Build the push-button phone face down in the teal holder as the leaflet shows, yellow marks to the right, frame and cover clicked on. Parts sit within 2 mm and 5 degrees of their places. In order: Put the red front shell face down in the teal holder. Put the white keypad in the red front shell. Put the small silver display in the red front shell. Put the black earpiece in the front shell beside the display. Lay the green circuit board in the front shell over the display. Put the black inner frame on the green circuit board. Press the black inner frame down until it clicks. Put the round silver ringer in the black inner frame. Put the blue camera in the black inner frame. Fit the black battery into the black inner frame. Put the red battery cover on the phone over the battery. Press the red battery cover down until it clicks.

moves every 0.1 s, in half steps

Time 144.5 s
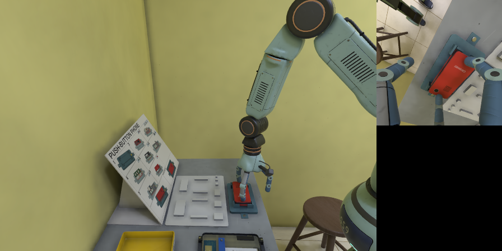C520 R549636430497600501400497508111t500436647i556531645m445531646e577494406

R500532500m500501501
hold
Ri499503502m500502502
hold
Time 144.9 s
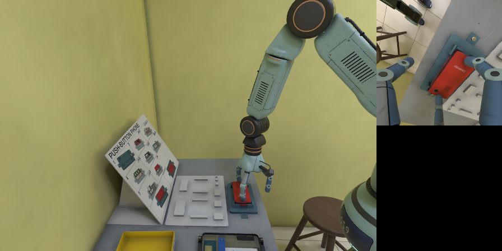C520 R549636430496600501400496508111t500436647i556530645m445531645e577494406

Ri498503503
Ri498504503m500503503
R500528500
R500520500
R500512500i498505502
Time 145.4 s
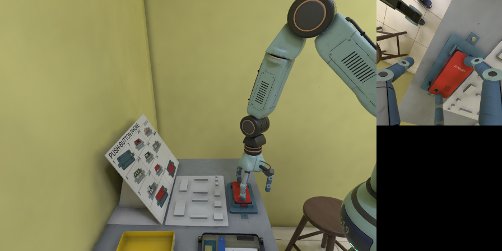C520 R549636430497600501400496508111t500436647i555531647m445531647e578494406

R500502500m500503501
R498494500
R498490500
R500490500i501498499m500499499
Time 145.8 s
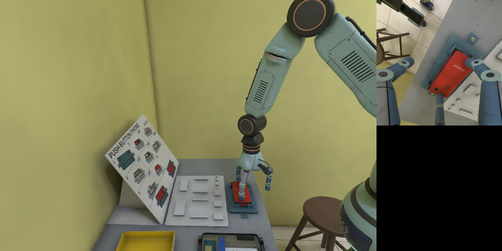C520 R549634430500600500400500508112t500436647i554535648m445534648e578493405

R500494500i501497498m500498499
hold
Rm500499499
hold
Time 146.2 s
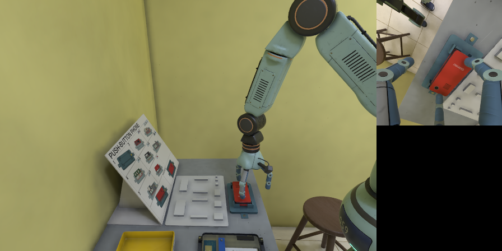C520 R549633430500600500400500508111t500436647i555532646m445532647e578493405

hold
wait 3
R500490500t500493500i507503500m493503500
R500480502502500502500t500482500i516509500m484509500
R499476506507500505500
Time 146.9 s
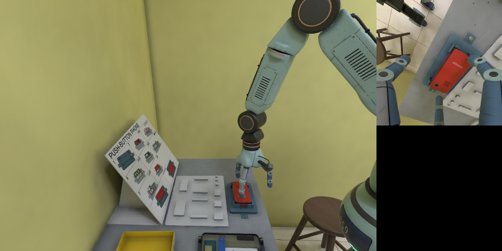C520 R549631430499600501400499508135t500424647i565538647m435537647e580491404

R493478511509500511500
R484480520516500518500m497502500
R477482527521500524500i501500500
R473478531523500528500
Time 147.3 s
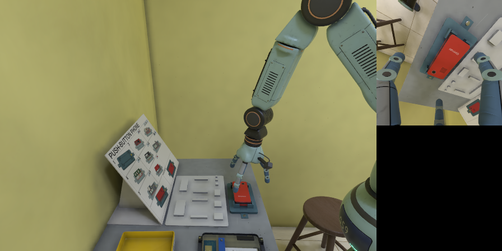C520 R546627434487598512401486508142t500418647i571541646m429541647e584488401

R472474533525500527500
R471470531525500525500
R471466529523500526500
R471462529523500528500
